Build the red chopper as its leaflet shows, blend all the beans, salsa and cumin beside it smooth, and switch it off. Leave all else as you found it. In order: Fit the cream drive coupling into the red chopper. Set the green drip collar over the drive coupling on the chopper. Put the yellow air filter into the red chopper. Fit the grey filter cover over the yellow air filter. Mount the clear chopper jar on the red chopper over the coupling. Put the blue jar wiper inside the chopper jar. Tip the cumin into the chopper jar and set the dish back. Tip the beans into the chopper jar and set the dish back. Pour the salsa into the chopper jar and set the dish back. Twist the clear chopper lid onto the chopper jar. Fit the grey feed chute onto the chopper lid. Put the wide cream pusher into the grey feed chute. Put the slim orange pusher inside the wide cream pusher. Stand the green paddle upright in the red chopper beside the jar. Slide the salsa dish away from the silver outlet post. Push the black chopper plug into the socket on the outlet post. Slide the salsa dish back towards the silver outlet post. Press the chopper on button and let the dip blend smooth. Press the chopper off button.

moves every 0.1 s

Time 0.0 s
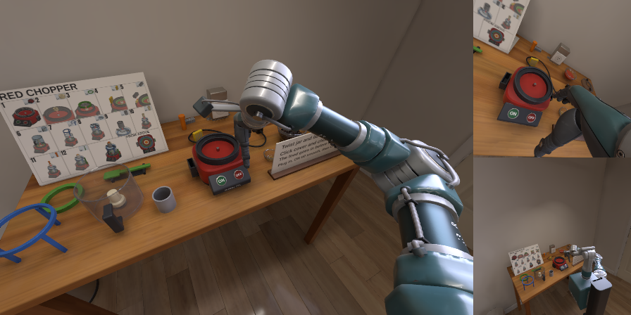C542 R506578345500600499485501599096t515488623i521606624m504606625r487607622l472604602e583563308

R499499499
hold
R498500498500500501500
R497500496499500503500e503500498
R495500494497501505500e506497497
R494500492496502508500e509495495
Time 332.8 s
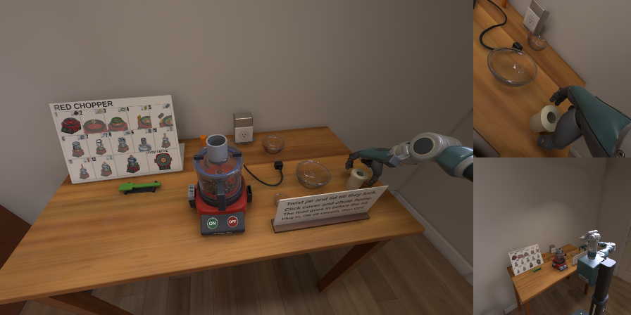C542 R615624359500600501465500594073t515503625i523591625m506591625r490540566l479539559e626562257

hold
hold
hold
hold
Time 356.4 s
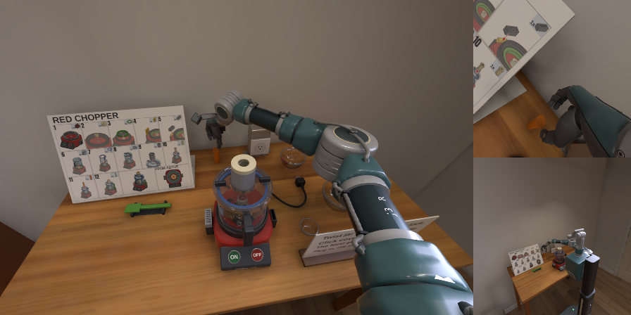C542 R482611400500600500452500588050t515514624i523579625m506579625r490540566l479539560e555561323

hold
hold
hold
hold
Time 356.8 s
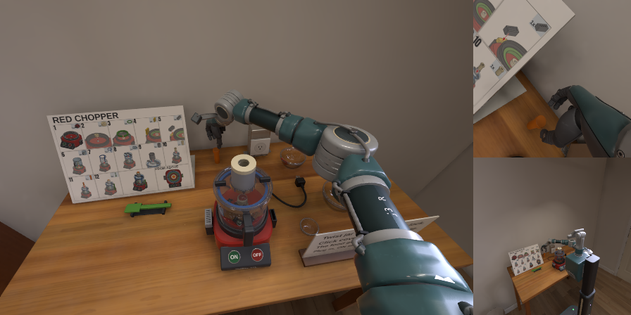C542 R482611400500600500452500588050t515514624i523579625m506579625r490540566l479539560e555561323

hold
hold
hold
hold
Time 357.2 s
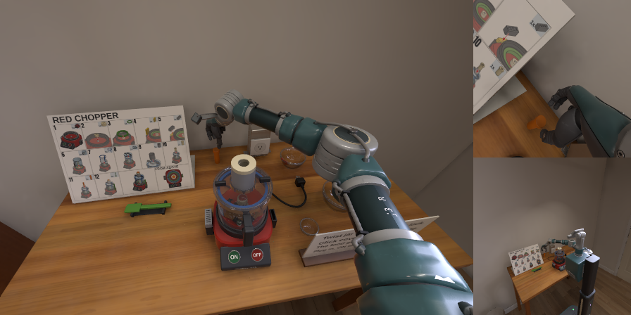C542 R482611400500600500452500588050t515514624i523579625m506579625r490540566l479539560e555561323

hold
hold
hold
hold
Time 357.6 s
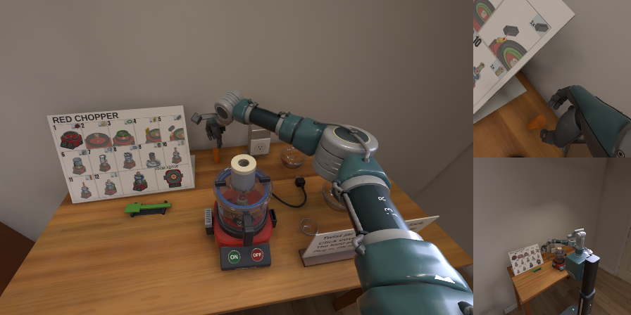C542 R482611400500600500452500588050t515514624i523579625m506579625r490540566l479539560e555561323

R499507497e499502500
R498514496e500503499
R499520495e499508500
R499520497501500500500
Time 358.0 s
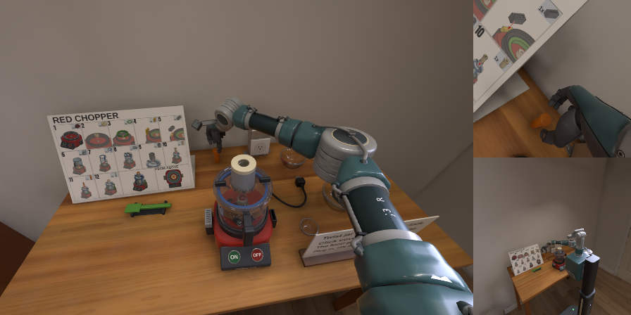C542 R482617399500600500452500588050t515514624i523579625m506579625r490540566l479539560e555562323

R499516498
R499509498
R499504498
hold
